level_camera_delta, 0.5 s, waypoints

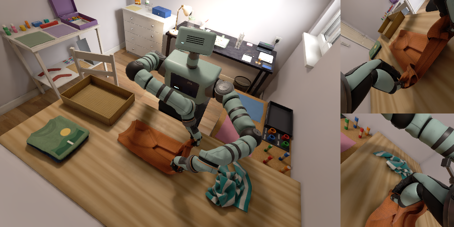R 203 687 429, 3 100 3, 59 1 -81, 2, tips 13 34 102, 17 48 104, 3 50 104. L 122 690 279, 3 99 -10, 87 -8 -49, 1, tips 14 -33 103, 18 -48 105, 4 -46 104. Base. Camera 794, 9 75 66, 99 -12 0

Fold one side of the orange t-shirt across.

R446466531503506499498t502514494i499490496m500495498 L446466531493500499499t502485494i499512495m500503499 B500500500
